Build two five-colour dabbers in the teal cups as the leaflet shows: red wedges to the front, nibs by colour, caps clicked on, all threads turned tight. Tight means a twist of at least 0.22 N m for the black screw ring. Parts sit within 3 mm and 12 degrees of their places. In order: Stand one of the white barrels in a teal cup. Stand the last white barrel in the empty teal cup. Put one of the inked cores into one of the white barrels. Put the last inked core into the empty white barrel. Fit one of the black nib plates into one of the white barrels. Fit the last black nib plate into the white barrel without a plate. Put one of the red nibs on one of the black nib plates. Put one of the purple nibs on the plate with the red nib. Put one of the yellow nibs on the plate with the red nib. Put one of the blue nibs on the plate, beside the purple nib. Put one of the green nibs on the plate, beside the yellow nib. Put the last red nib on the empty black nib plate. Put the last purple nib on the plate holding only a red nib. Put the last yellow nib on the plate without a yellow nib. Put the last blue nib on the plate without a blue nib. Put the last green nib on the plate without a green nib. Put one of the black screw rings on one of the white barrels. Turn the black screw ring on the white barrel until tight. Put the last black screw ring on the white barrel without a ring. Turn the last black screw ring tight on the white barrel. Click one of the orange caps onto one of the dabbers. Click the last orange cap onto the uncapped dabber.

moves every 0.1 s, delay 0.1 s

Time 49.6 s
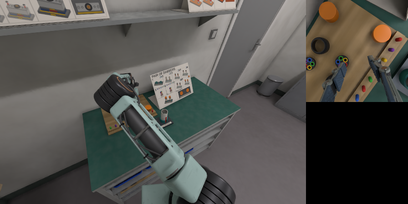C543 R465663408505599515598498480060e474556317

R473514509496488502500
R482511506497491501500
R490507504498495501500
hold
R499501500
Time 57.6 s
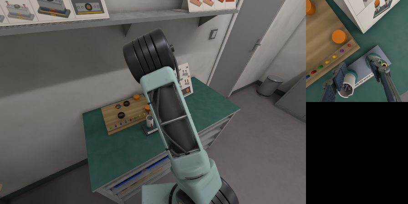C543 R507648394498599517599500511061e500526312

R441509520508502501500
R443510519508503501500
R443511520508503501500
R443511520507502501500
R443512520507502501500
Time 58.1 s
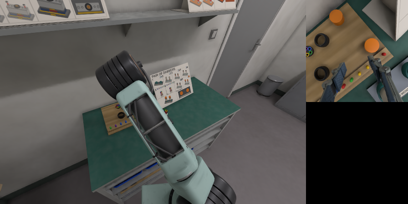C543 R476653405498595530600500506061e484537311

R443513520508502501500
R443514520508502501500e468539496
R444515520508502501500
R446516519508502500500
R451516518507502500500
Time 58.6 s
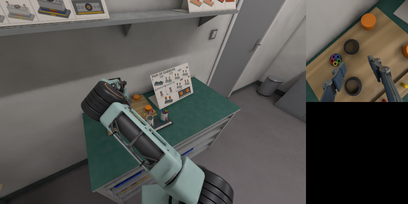C543 R446661416499591542600500502061e467557310

R458515515506502501500
R468514512505501501500
R478513509504500501500
R488510506503500501500
R496505503
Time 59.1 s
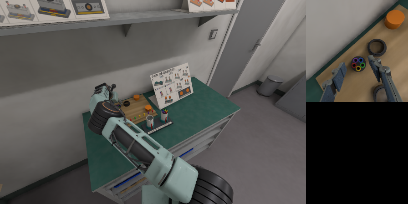C543 R428668423501587549600500499061e462578312

hold
R500500500500500500500
R500500500
hold
hold
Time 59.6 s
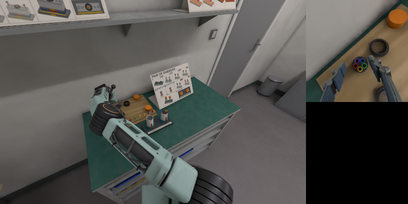C543 R427669423500586550600500499061e461580313

R502507502
R503515503
R503517503
R501513502
R501507501
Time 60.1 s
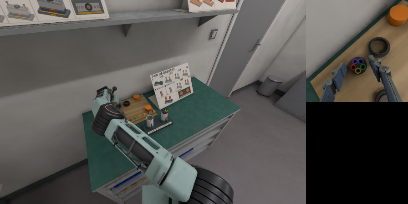C543 R428675424500586550600500499061e462583314

hold
hold
hold
R499500499500500500481
hold
R500500500
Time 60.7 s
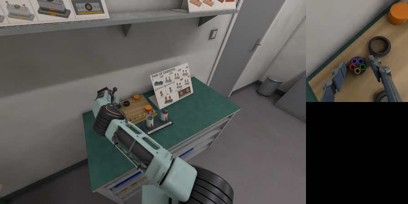C543 R428676424500586550600500499058e462584314

hold
hold
hold
R500499500500500500493
R500494500500500500504
R502487499500499500500
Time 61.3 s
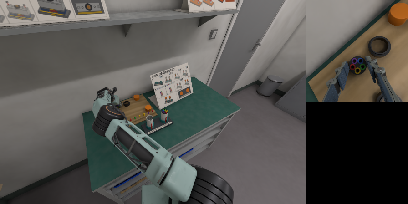C543 R428676424500586550600500499047e462584314

R508484495500494500500
R516485490500487500500
R526484484500480500500
R534482479499475500500
R537482475499472500500
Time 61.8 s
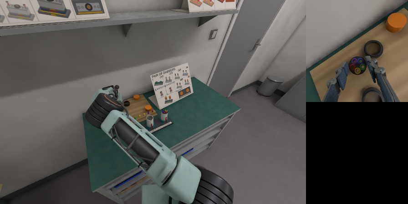C543 R435668420491586550598500517047e466565312

R539482474499469499500
R539481473499468499500e583453525
R539481474499468500500e582466519
R539482473499468500500e580476514
R540483473499468500500e574484508
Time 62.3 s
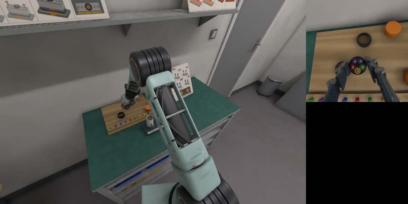C543 R454659405467586538574499567047e504535323

R542484473499467500500e565489503
R542485473499467500500e554493499
R542485472499467500500e545495497
R543486471498467500500e536497496
R542488472498468500500e529500497
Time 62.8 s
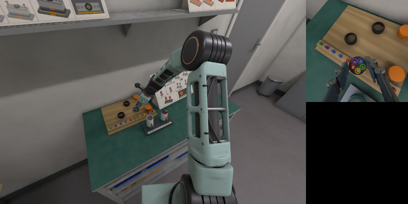C543 R475649390452587513523498597047e536528323

R540490474498470500500e523502498
R536493477499473500500
R530496481499478500500
R522501486499483499500
R515504490499489499500
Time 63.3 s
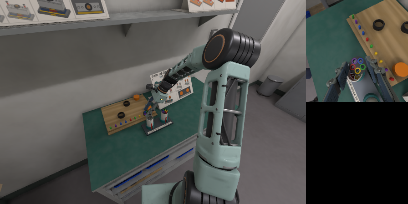C543 R494644377452586487471499596047e548527321

R508504495499494500500
R504502498499498500500
R501501500
hold
hold
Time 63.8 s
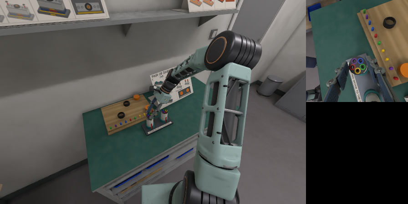C543 R499645374454586480461500592047e550529322

R498496502500501500500
R496492505500503500500
R490496513500507500500
R483505522500512500500
R476515532500517500500
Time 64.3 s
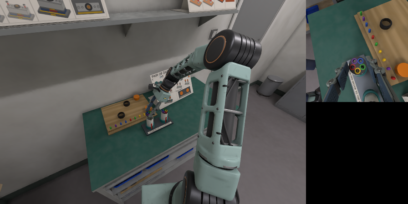C543 R496643377453587483466500594047e549528322

R471522538500521501500
R468528541501523501500
R468531542501524500500
R470532541501523500500
R472532538501522500500
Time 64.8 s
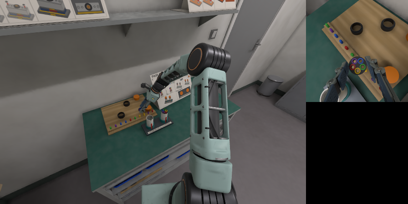C543 R481656396450586500503501600047e540539332

R476531533501519500500
R480527526501515500500
R487522517501510500500
R493517510501506500500
R498509505501503500500
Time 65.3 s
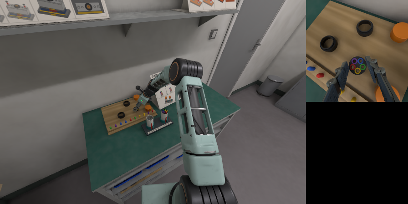C543 R469671412452587515532501595047e529552340

R500503501
hold
hold
hold
R500501500
R500503500
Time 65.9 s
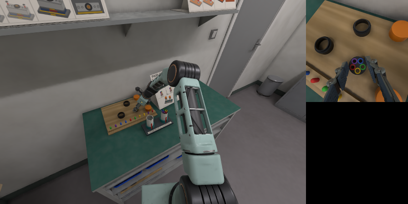C543 R469673413453586517534500594047e529554341

R500504500
R500504500
R500504500
R500505500
R500506500
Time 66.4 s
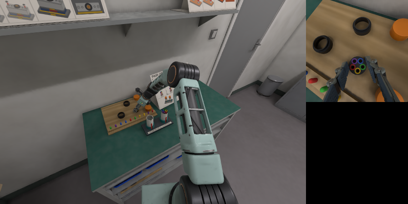C543 R469676413453586517534500594047e529555342

R501506500
R500500500
hold
R500500500
hold
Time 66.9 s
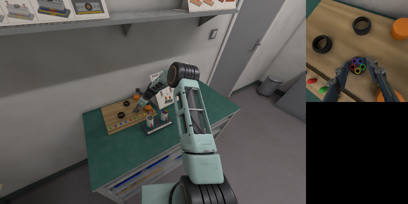C543 R469676413453586517534500594047e529556342

hold
hold
R500500500500500500513
hold
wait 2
R500497500
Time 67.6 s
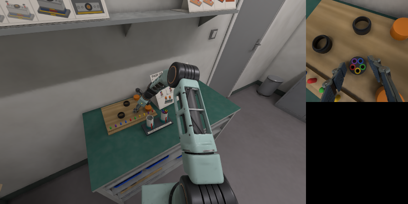C543 R469676413453586517534500594060e529556342

R500490500
R502484497500501499500
R507482491499503497500
R512480483497507494460
R519476473495510490460
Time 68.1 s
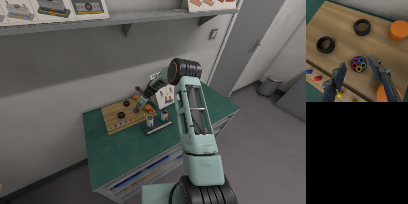C543 R470670411455587518536500593060e528550339

R525473464494513487460
R529470458492515486460
R530470456490516485460
R531472456489516485500
R529475459489515487500
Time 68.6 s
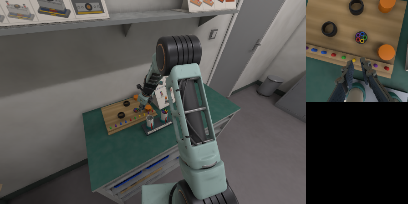C543 R483656392479597515558500581020e515527320

R526480465489513489500
R521486471491511491500
R515493479493508493500
R510497486495505495500
R504500494
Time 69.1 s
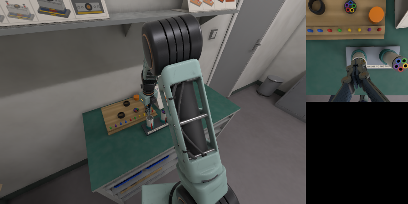C543 R496646375498600503575500566000e509519307

hold
R500500500499500500500
hold
hold
R500501500
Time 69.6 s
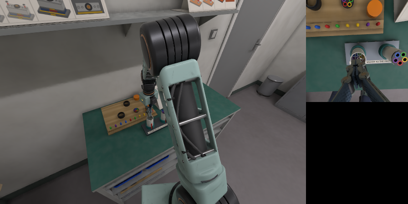C543 R497646374500600500576500565000e509519307

R501503500
R502505501500499500500
R502506501e496503502
R502506501500499500500
R501505500
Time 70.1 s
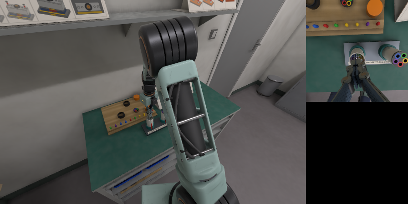C543 R498648374500600500575500566000e508520308

R501505501
R500506501
R500506500
R500506499
R500506500
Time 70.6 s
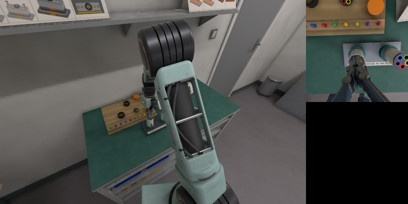C543 R498651374500600500575500566000e508521309

R500505500
R500505500
R500506500
R500506500
R500505500
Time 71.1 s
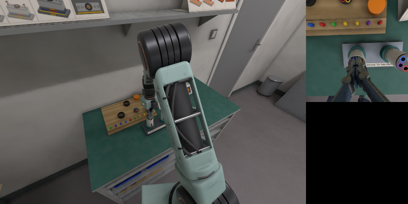C543 R498654374500600500575500566000e507522311

R500506500
R500506500
R500506500
R500500500
hold
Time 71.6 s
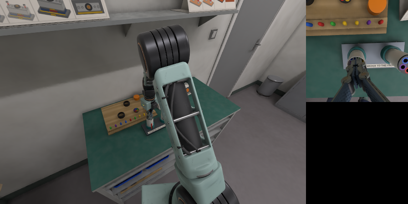C543 R498656374500600500575500566000e507524313

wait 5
R500501500
hold
R500502500500502500500
R500502500500504500500
R500502500500506500500
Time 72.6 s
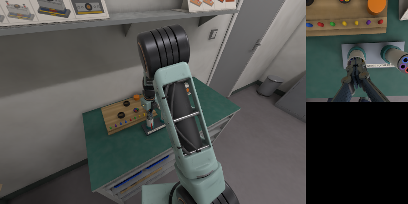C543 R498656374500600500576500565000e507523312

R500503500500508500500
R500503500500510500500
R499502500499510500500
R499502500499509500500
R499502500500508500500
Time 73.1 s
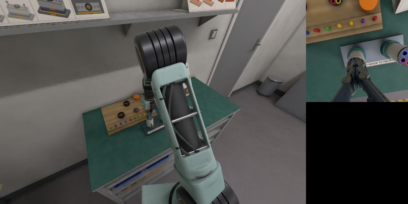C543 R498656374500600500585500552000e505524312

R499503500500506500500
R499503500500504500500
hold
hold
R500500500
R500498499
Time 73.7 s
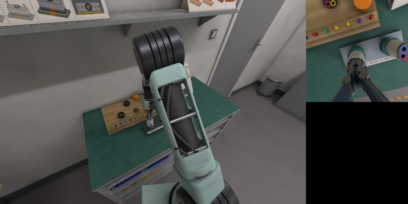C543 R498656374501600500589500545000e504524312

R499497499500494500500
R499497500500488499500
R499499500500485499500
R499500500499485500500
R499501500499491500500
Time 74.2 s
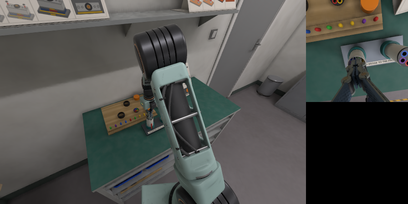C543 R498655374501600500582499558000e505523311

R499502500500497500500
R500503499
R500503499
R500503500
R500503501
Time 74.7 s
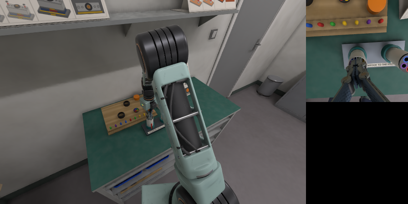C543 R497656374501600499577500564000e506524312

hold
R500503500
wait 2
R500504500
R500505500
hold
R500506500500501499500
R500506500500503499500
R500506500500506500500
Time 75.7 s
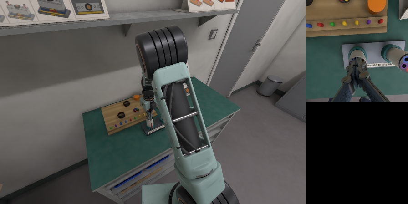C543 R497656374501600500577499564000e505524313

R500506500500508500500
R500506500500509500500
R500506500500509500500
R500506500500510500500
R500506499500510500500
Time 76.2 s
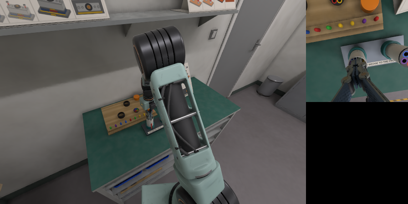C543 R497656374502600500585499553000e504524312

R500507499500509500500
R500507499499507500500
R500506500499504500500
hold
R500506499500501500500
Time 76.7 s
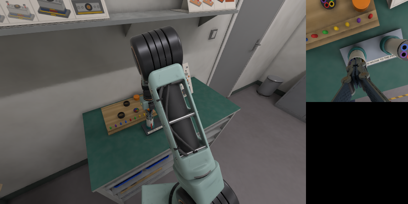C543 R497656374502600500591499542000e503524312

hold
hold
hold
R499496499
R499486499
R500478500
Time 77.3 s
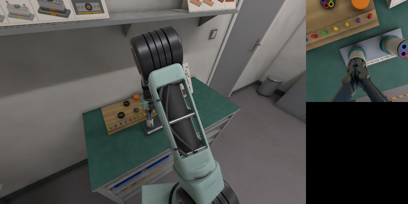C543 R497655374502600500591499541000e503524311

R499478501
R495487507500501500500
R489498515500502500540
R480509525499503500540
R473515535499504500540
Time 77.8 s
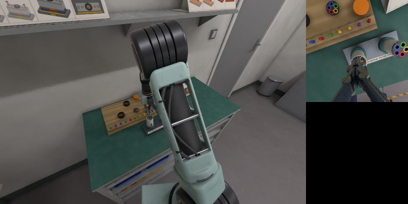C543 R495648377501600500592499540000e504522309

R468520541500504500540
R465523544501505501540
R465525544501505501530
R467526543501505501500
R472524537501504501500
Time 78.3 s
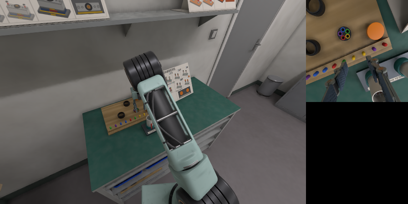C543 R478658398502600499595499532059e494544325

R477520529501503502500
R484516520501502502500
R490513514501502501500
R495507507
R498502502
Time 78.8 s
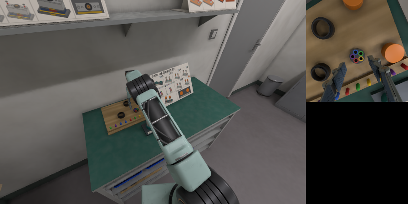C543 R468669412501600499596500527060e492566335

hold
hold
R502508502501499500500
R503516503
R503519503
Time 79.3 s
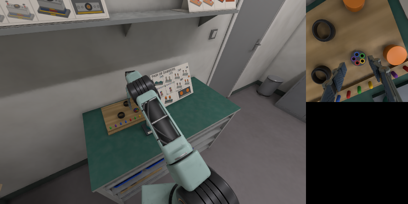C543 R467670413500600500596500527060e492567336

R501515502501500501500
R501508501
hold
hold
hold
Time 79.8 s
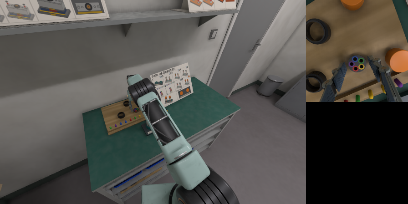C543 R468676414499600501596500527060e492570337

R500500500500500500482
hold
hold
hold
hold
R500500500500500499494
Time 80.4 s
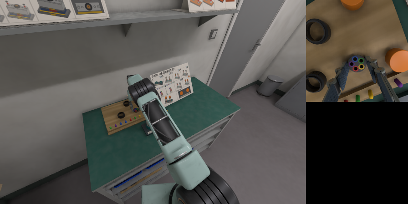C543 R468676414499600501596500527047e492570337

R500495500
R501486499500499500500
R505475493500497500500
R512467484500492500500e501459485
R518464475500487500500
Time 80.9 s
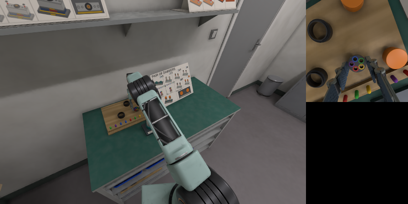C543 R469671413500600501596500529046e492565335

R524464467499483500500
R529467461499481499500
R531470459499480499500
R532473459499479499500
R531477460499480499500
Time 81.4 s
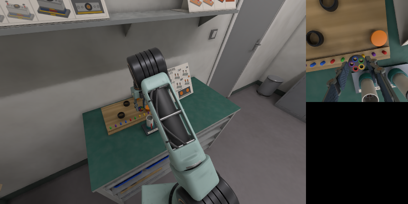C543 R482653395499600502582500557046e499535321

R528483463499481499500
R524488468499484499500
R518495475499487499500
R512502483499492499500
R507505491499495499500
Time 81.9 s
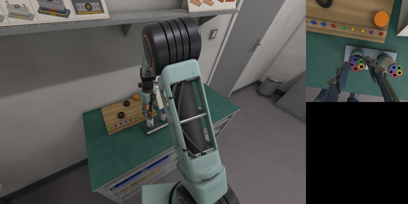C543 R496644376499600501559499580046e510519308

hold
hold
hold
R500501500500501501500
R500504501500502501500
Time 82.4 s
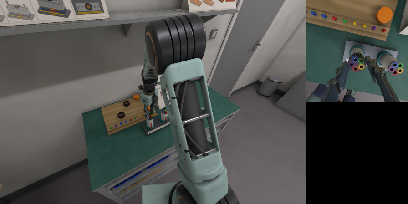C543 R498645374500600500556500583046e511519307

R500505501500502501500
R500506501500502501500
R500506500
R500506500
R500506500
